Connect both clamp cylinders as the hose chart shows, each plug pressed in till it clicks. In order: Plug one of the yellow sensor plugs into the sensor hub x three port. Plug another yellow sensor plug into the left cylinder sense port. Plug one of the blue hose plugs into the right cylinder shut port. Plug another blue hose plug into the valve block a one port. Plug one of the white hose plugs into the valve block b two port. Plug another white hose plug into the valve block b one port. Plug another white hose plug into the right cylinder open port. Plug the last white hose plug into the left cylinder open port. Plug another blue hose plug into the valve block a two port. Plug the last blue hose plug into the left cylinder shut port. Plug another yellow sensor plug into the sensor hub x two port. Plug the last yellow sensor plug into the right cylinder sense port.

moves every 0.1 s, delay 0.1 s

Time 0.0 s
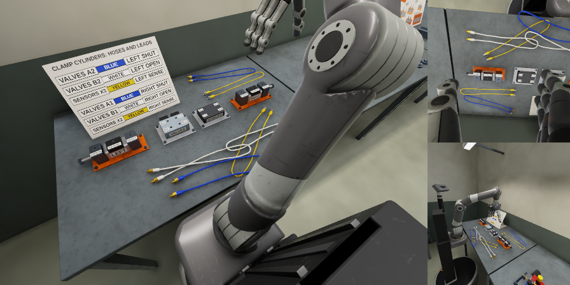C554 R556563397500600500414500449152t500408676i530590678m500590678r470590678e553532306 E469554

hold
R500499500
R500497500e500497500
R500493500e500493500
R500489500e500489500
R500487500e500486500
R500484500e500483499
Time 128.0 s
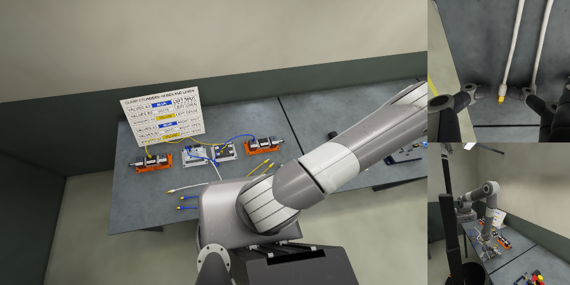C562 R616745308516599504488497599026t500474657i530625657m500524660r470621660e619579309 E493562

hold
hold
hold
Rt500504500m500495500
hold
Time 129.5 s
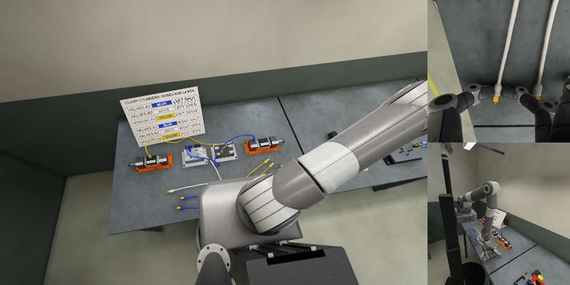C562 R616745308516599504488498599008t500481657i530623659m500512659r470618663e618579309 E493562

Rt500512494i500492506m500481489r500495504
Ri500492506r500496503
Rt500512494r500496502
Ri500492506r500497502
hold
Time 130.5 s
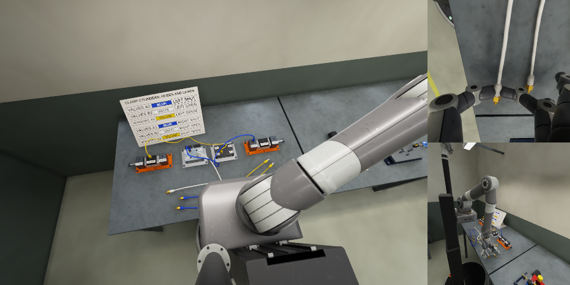C562 R616735308515599505487497599006t500482657i530610668m500512659r470605672e615571307 E493562

R496444511498485506500i500492505r500498501
R495447512497478509500i500492504r500497501
R492449514496474511500i500492504
R488453514495472511500i500493503r500497501e465468482
R484458513493471510500r500496502e468476490
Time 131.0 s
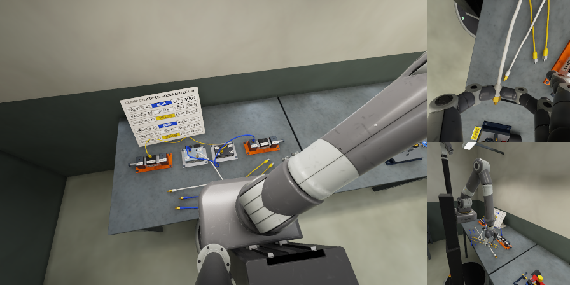C562 R612705314501600503453498588006t500482657i530598675m500512659r470599674e593542298 E493562

R479463514492471510500e473483495
R476467513491471509500
R471471513490471509500
R466475513489471508500
R460478513489471506500
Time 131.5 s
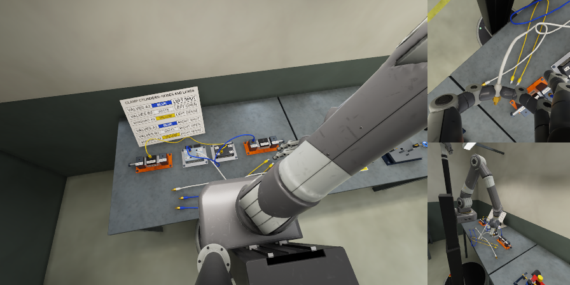C562 R598686321488598484414497551006t500482657i530595676m500512659r470596676e577532296 E493562

R456481513489471505500
R453485512488471504500
R451488511488472502500
R449491511488473501500
R449493510488474500500
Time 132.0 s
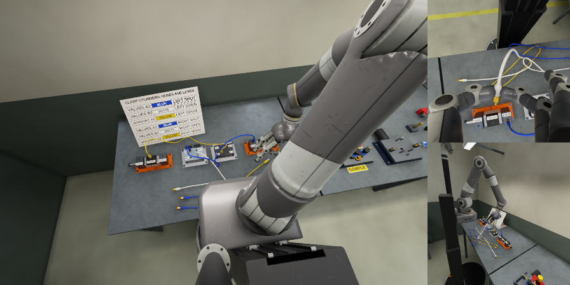C562 R573677327498591459400497499006t500482657i530595676m500512659r470596676e565530302 E493562

R450495509489475499500
R451497509490476498500
R451498508490477497500
R452500508491477497500
R453501508492477496500
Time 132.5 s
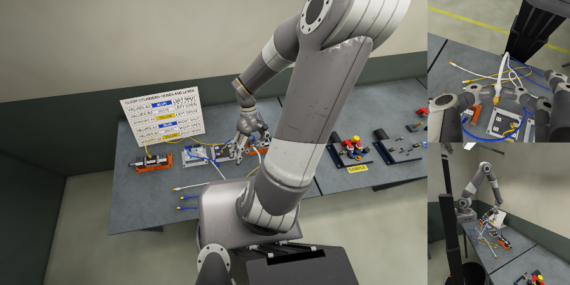C562 R547675332524581447411496454006t500482657i530595676m500512659r470596676e552535317 E493562

R454502507492478495500
R454504507492478495500
R456505507493477494500
R456506507494477493500
R456507506495477492500
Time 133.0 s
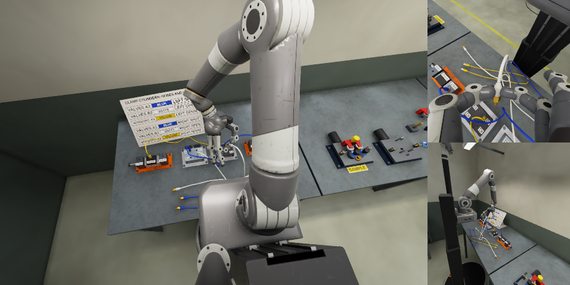C562 R522676336554570453439495421006t500482657i530595676m500512659r470596676e533546333 E493562

R458509506495475492500
R460511506496474491500
R462513506497474490500
R463515505497473489500
R465517505498472489500
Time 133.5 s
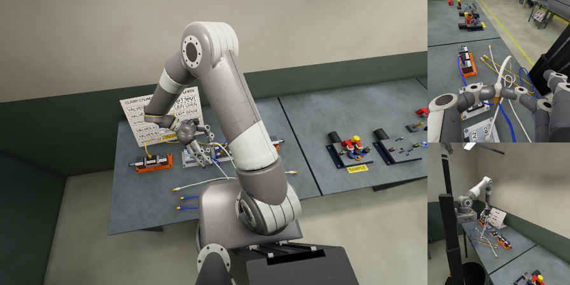C562 R501682341582555481481494402006t500482657i530595676m500512659r470596676e503562338 E493562

R468519505500471489500
R472521505502471489500
R476523505503470489500e452533473
R479526505503470489500
R481529505504470489500
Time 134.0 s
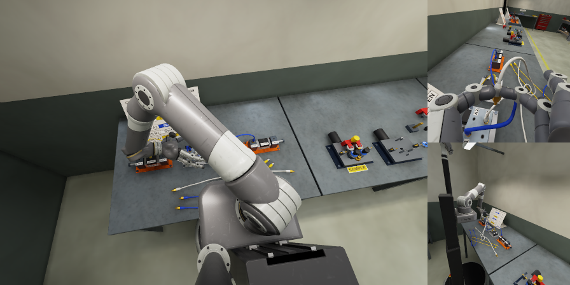C562 R485693345589535529533493406006t500482657i530594676m500512659r470595676e473580327 E493562

R484532504506470490500
R487535504507471491500t500512494m500480488r500499500
R489538504506475493500e475545472
R492540504503484496500e485544484
R496536503501493498500e492536491
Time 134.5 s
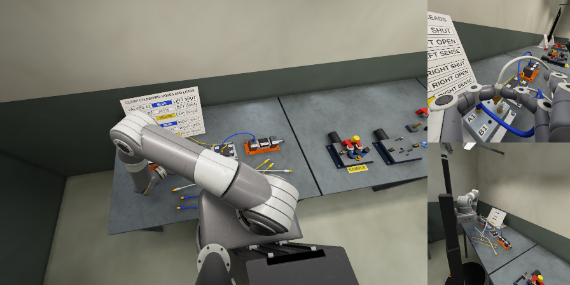C562 R475711348568516571573492432006t500483657i530594676m500512660r470594676e454603309 E493562

R500527503e497525497
R502517503e500514501
R503508503e501507503
R503503502499500500500
hold
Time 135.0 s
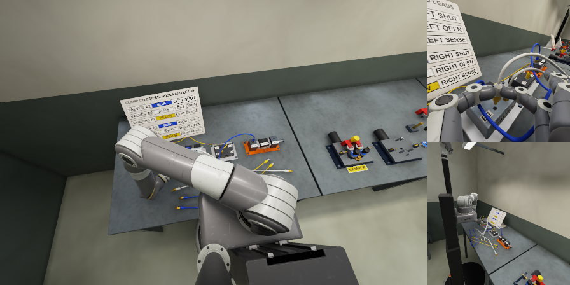C562 R474722349565515574576492435006t500483657i530594676m500512660r470594676e451616306 E493562

hold
hold
R502501501
R502503501
R501505501499501499500
R501506501
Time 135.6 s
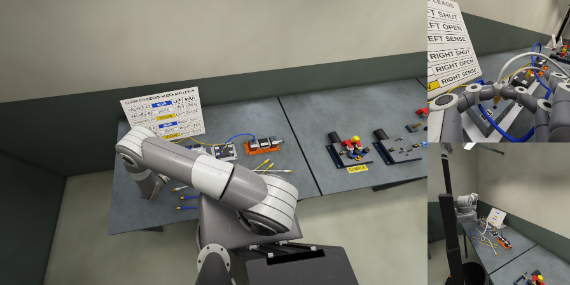C562 R474723348565515574576492435006t500483657i530594676m500512660r470595676e451616306 E493562

R502506501
R502506501
R502506501
R501506501
R500505500
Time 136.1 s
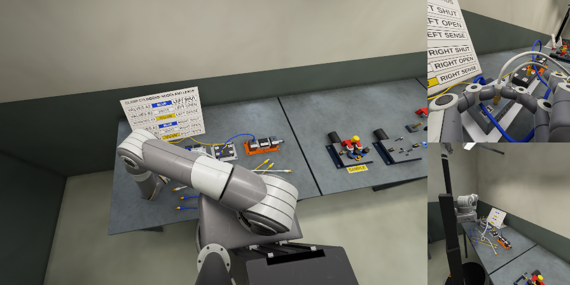C562 R474726348565515574576492435006t500483657i530594676m500512660r470595676e451619306 E493562

R500505499
R501506500
R501507501
R501509501
R501509501
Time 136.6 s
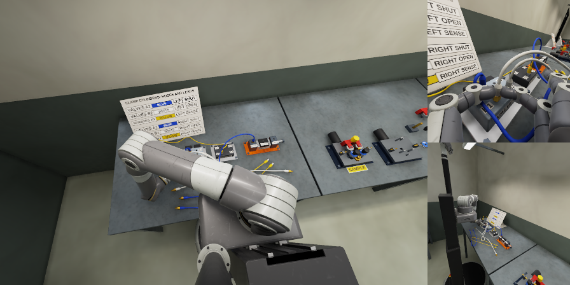C562 R474727348565515574575492435006t500483657i530594676m500512660r470595676e451621305 E493562

R501509500498500499500
R501511500
R501512501
R501512501
R501513500
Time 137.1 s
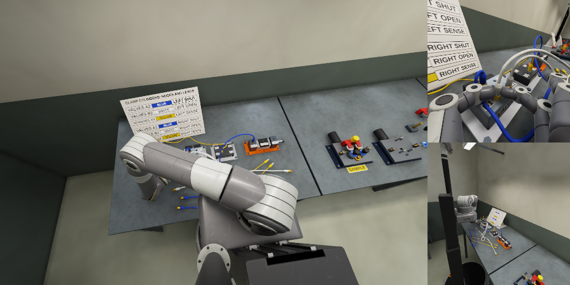C562 R473729348566515574575493435006t500483657i530594676m500512660r470595676e450623305 E493562

hold
R500501501499500499500
hold
R500502501499500498500
hold
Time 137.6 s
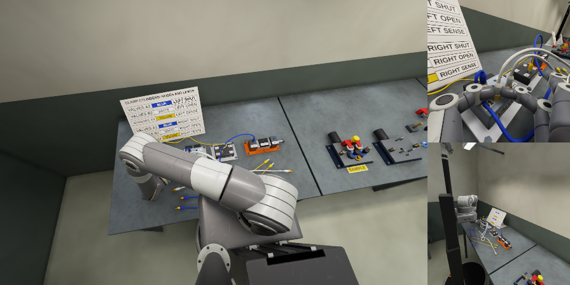C562 R474729348565515574576494435006t500483658i530594676m500512660r470595676e451623305 E493562

Rt500513493m500479488
hold
R501502500498500498500t500512493i500501500m500480488
Rt500507495i500509496m500488492r500509496
R502503501t500497499i500517491m500502498r500520489
Rt500492500i500524485m500511500r500522486
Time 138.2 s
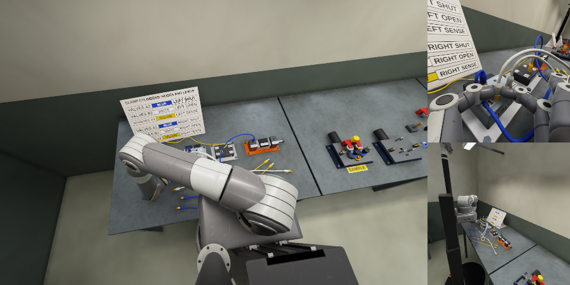C562 R474729348565515574576492435006t500483658i530597675m500512660r470597675e450623304 E493562

Rt500491501i500519487m500513501r500521484
R501502501t500491501i500514489m500511501
R499500499t500492501m500505500r500507494
R493495493t500493501m500501500
R489486487t500494501
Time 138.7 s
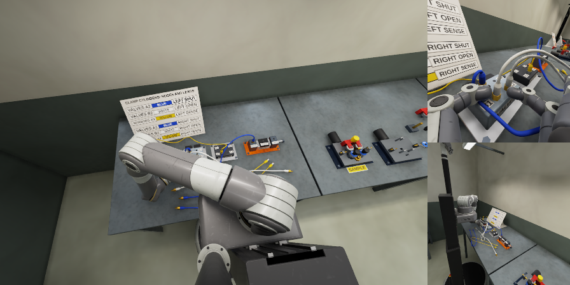C562 R474729348565515574576492435026t500475657i530623658m500525660r470624657e450623304 E493562

R491467484
R496449485499501500500e501452499
R504441490499504501500t500502500
R511441496498509501500t500504500
R517443498497516503500e522443519
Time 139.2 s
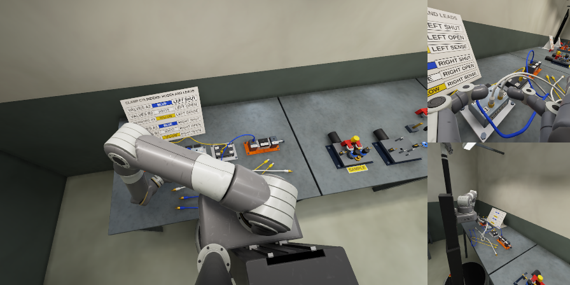C562 R471709340566517573575491434031t500470658i530625657m500525660r470625657e451603302 E493562

R522446499496523505500e531445528
R527451500496528506500e537450531
R531457500496530507500
R533463500497531508500
R535468500497531509500
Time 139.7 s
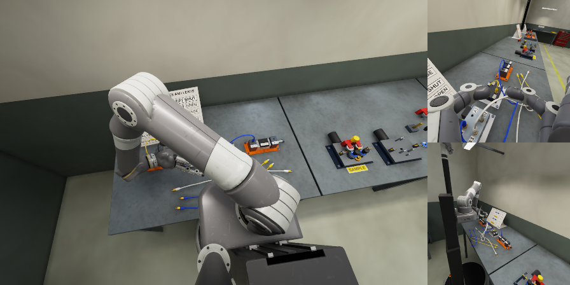C562 R483682338587529540544492410028t500474658i530625657m500525660r470625657e468573315 E493562

R538473500498531509500
R541477500500531509500
R541481499501530509500
R542484499502529509500
R543486499502528509500
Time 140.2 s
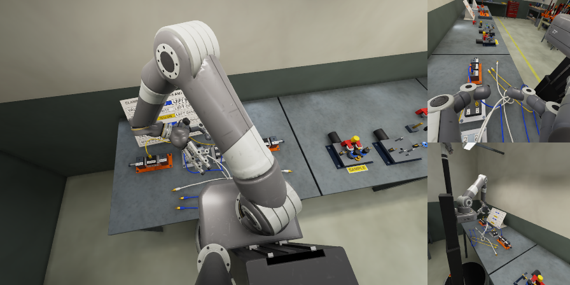C562 R503668336588546489491493401028t500474658i530625657m500525660r470625657e495555326 E493562

R543489499503527509500
R542492499504527508500
R542493498505526507500
R541495498506525507500
R541497498506525507500
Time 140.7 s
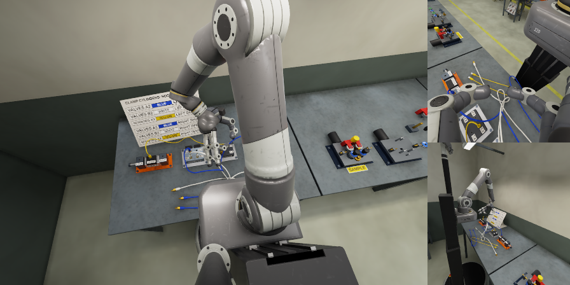C562 R526663335565560453445495417028t500474658i530625657m500525660r470625657e522541325 E493562

R542498499507526506500
R543499499508526505500
R542501499508525504500
R541503498509526504500
R542504498510527503500
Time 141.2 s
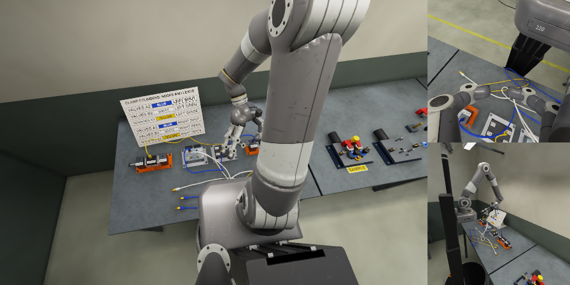C562 R548662333530573439412497452028t500474658i530625657m500525660r470625657e541534317 E493562

R543506498510527502500
R542508498511527501500
R540510498511528500500
R539512498511529498500
R537514498512529497500
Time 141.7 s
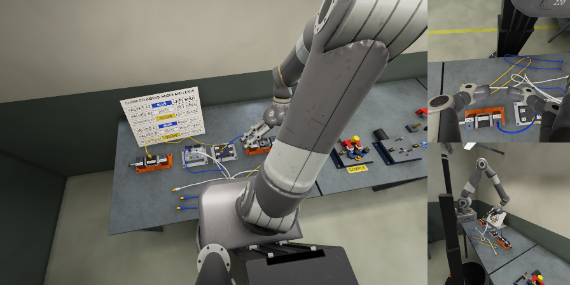C562 R568666332499584446400498498028t500474658i530625657m500525660r470625657e555531309 E493562

R534517498512529496500
R532519498511529495500
R529521498510528494500
R527523498510528493500
R524525498509529491500
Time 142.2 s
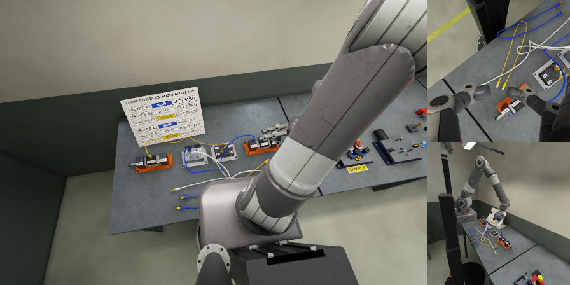C562 R587676332481594470414499552028t500474658i530625657m500525660r470625657e565532305 E493562

R522526498508529490500
R520528499508529490500
R518531499507529489500
R516533499505528489500
R513534499504528488500
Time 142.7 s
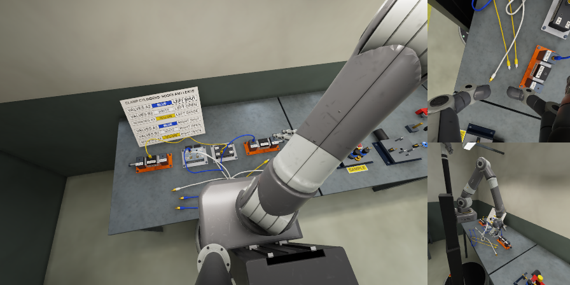C562 R601692331490599495461500592028t500474658i530625657m500525660r470625657e573535308 E493562

R512536499503529488500
R510539499501528488500
R510542500500528488500
R508544501499526489500
R506544500499517492500
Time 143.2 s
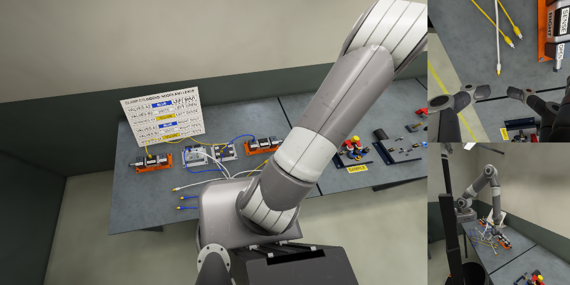C562 R610713330510599498516500599028t500474658i530625657m500525660r470625657e579549324 E493562

R503541500499508496500
R501531500500502498500
R499520501
R498509500
hold
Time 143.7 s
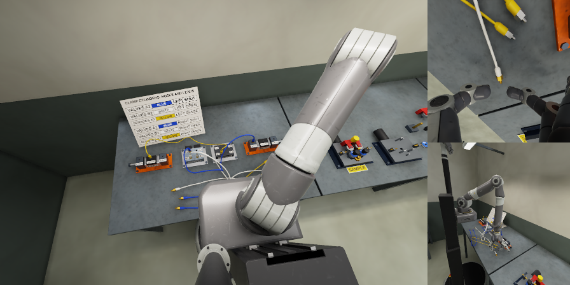C562 R612731330517598494534500594028t500474658i530625657m500525660r470625657e586566335 E493562

hold
hold
R499508500501500501500
R499515500
R499517500501500502500
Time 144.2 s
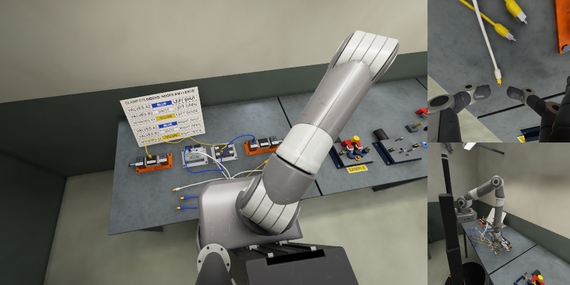C562 R612734330517598495533499594028t500474658i530625657m500525660r470625657e589567334 E493562

R499516501
R499515500501500501500
R499513500
R500510500
R500508500
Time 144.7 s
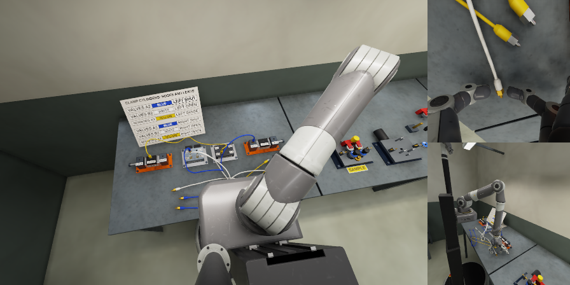C562 R611742330515599496533499594028t500474658i530625657m500525660r470625657e596575334 E493562

R500506500
R500505500
hold
Rt500499500
Rt500501500i500498502m500497499r500498502
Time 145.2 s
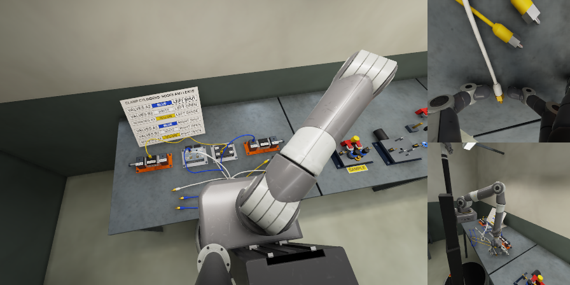C562 R612745330515599496533499594027t500474657i530625657m500524660r470625657e598578335 E493562

Rt500503499i500493506m500494498r500494505
Rt500505498m500491496r500493506
Rt500509496i500493506m500486493r500492506
R499501499500500500500t500511495i500492506m500483492r500492506
Rt500510496r500492506
Rt500510497i500492506m500488496r500492505
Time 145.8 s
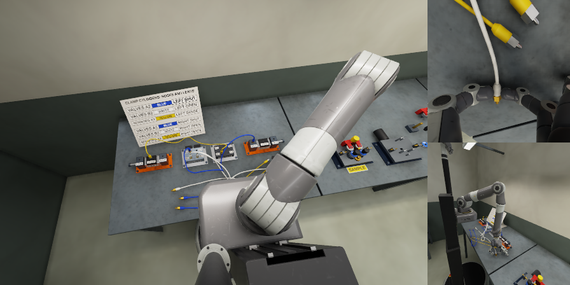C562 R612746330515599497533498594009t500480655i530622660m500512654r470615664e599578334 E493562

Rt500511496m500487495r500492505
R500500500500500500500t500511496i500492506m500486494r500492505
Rt500512495m500484492r500492505
Ri500492506m500483491r500492505
Rt500512494i500492506m500482490r500491504
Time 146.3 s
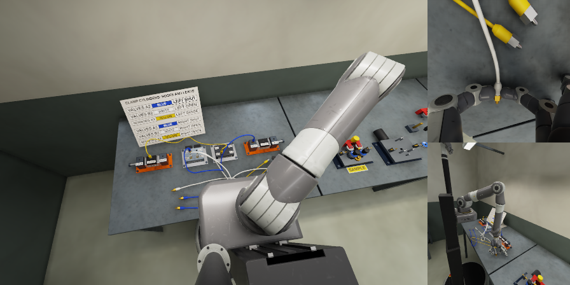C562 R611745331515599499533496594007t500482657i530617663m500513658r470605671e600578332 E493562

hold
Ri500492505r500493503
hold
Ri500492505m500482489r500494503
hold
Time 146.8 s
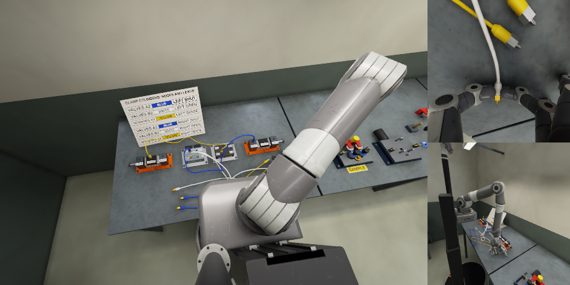C562 R612745331515599499533495594007t500483657i530614665m500513658r470600673e601578332 E493562

hold
hold
Ri500492505
hold
R499498498
R499488498
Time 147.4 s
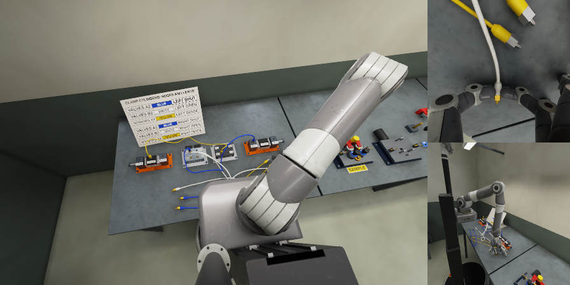C562 R612745331516599500533495594006t500483657i530613666m500513658r470599674e601578331 E493562

R499473501498500501500i500492505m500481488
R498455507499500503500t500509495i500492505m500485490r500498501
R496447514502500509500i500492504m500485491
R492450522505501518500t500510494i500491504m500483489
R492458526507502524500t500511494i500493503m500481488
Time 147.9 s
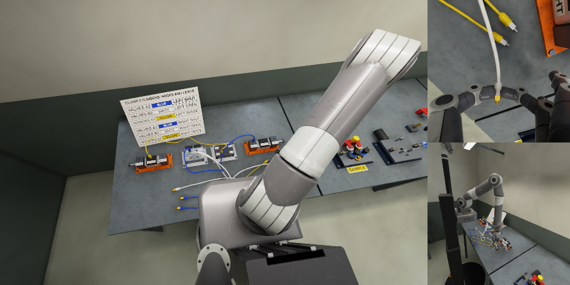C562 R610727334509600500533497594006t500483657i530601673m500513659r470594676e591560327 E493562

R493467530509502529500
R492476531510502531500t500513494m500480488r500501500
R492484531511502532500m500480487
R491491530512502532500
R491495530513502532500
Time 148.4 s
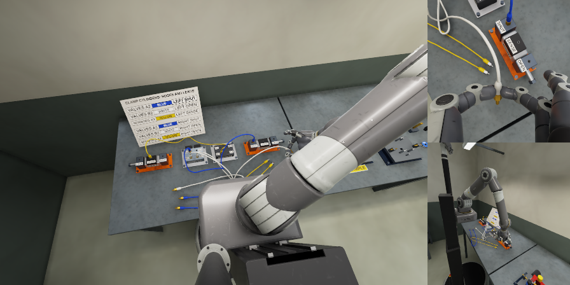C562 R604710350460590516537499593006t500483658i530594676m500513659r470595676e605558309 E493562

R491498530513503532500
R492500529513503531500
R492501528513503530500e532568492
R491504528512504530500e521571504
R491508527512504528500e511573514
